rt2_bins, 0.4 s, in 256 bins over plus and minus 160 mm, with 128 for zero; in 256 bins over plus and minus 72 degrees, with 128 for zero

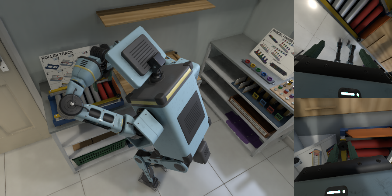R 592 -99 884, 0 0 -100, -94 35 0, 29. L 413 129 1066, 0 0 -100, 0 -100 0, 110. Base. Camera -198 697 1880, 32 -58 -75, -83 -55 7

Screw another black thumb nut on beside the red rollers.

0 128 128 128 128 128 169 153 128 128 128 128 128 128 0 128 128 128
